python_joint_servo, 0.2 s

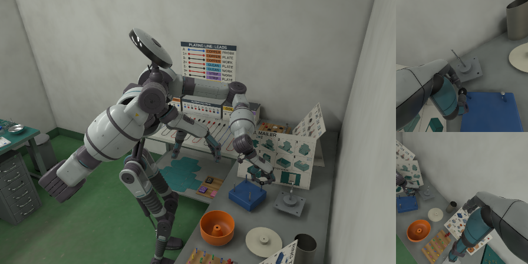R joints 123 111 -63 123 100 -92 14, 348 -579 574, 1 0 -100, 100 0 1, 119, tips 21 -14 152, 30 130 154, 6 130 155. L joints 95 15 -102 103 37 -74 90, 647 -165 113, 1 0 -100, -99 17 -1, 9, tips 25 -36 134, 26 -76 136, 9 -56 79. Torso joints 524. Base. Camera 460 -1360 1127, -11 86 -51, 99 11 -3
right.servo_j([2.148, 1.937, -1.099, 2.139, 1.752, -1.613, 0.236])
right.gripper.move(0.119)
right.move_thumb(0.021, -0.014, 0.152)
right.move_index(0.030, 0.130, 0.154)
right.move_middle(0.006, 0.130, 0.155)
left.servo_j([1.663, 0.269, -1.786, 1.791, 0.650, -1.299, 1.565])
left.gripper.move(0.009)
left.move_thumb(0.025, -0.036, 0.134)
left.move_index(0.026, -0.076, 0.136)
left.move_middle(0.009, -0.056, 0.079)
torso.move(0.524)
base.move(0.000, 0.000, 0.000)

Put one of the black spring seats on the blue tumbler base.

left.servo_j([1.660, 0.269, -1.787, 1.790, 0.645, -1.297, 1.566])
left.gripper.move(0.000)
left.move_thumb(0.025, -0.041, 0.132)
left.move_index(0.027, -0.072, 0.134)
